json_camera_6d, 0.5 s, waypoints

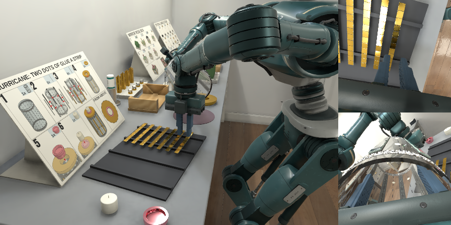R 61 -135 998, 20 41 -89, -88 48 3, 82. L 48 59 854, 1 92 39, 91 15 -38, 18. Base. Camera 459, 0 -92 -40
{"right": {"position": [0.061, -0.135, 0.998], "rotation": [-0.441, -0.774, -0.454, -0.875, 0.483, 0.026], "gripper": 0.082}, "left": {"position": [0.048, 0.059, 0.854], "rotation": [0.406, -0.362, 0.839, 0.914, 0.155, -0.376], "gripper": 0.018}, "base": [0.000, 0.000, 0.000]}

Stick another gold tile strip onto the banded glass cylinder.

{"right": {"position": [0.061, -0.137, 0.997], "rotation": [-0.444, -0.780, -0.442, -0.874, 0.486, 0.019], "gripper": 0.110}, "left": {"position": [0.043, 0.080, 0.865], "rotation": [0.413, -0.359, 0.837, 0.911, 0.163, -0.380], "gripper": 0.018}, "base": [0.000, 0.001, 0.000]}
